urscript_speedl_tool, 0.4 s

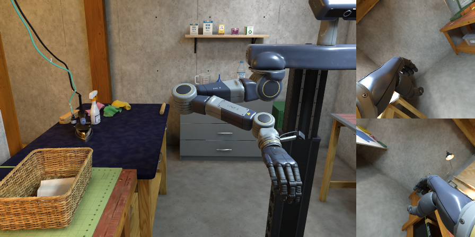R 290 428 630, 1 87 -49, 3 -49 -87, 49, tips 15 15 124, 21 79 125, 4 79 125, -13 79 121, -28 82 109. L 657 427 589, -10 87 -49, 17 50 85, 49, tips 14 -15 124, 21 -79 125, 4 -79 125, -13 -79 121, -27 -82 109. Base. Camera 1511, 0 32 95, 100 0 0

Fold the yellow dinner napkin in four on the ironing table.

speedl(in_tool([0.000, 0.000, 0.000, 0.00, 0.00, 0.00]), a=5) # right
rq_move(124) # right
set_thumb([0.000, 0.000, 0.000]) # right
set_index([0.000, 0.000, 0.000]) # right
set_middle([0.000, 0.000, 0.000]) # right
set_ring([0.000, 0.000, 0.000]) # right
set_little([0.000, 0.000, 0.000]) # right
speedl(in_tool([0.005, 0.026, 0.021, -0.11, 0.05, -0.04]), a=5) # left
rq_move(125) # left
set_thumb([0.000, 0.000, 0.000]) # left
set_index([0.000, 0.000, 0.000]) # left
set_middle([0.000, 0.000, 0.000]) # left
set_ring([0.000, 0.000, 0.000]) # left
set_little([0.000, 0.000, 0.000]) # left
set_base([0.000, 0.000, 0.000])
